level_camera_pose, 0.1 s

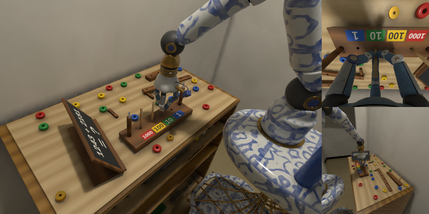R 57 483 579, -1 100 2, -97 0 -26, 4, tips 0 -10 147, 9 5 147, -9 6 147. Base. Camera 570, 6 64 76, 100 -10 0
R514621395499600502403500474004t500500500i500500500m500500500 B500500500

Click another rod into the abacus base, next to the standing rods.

R514608395499600502403500474006t500500499i501500499m500499499
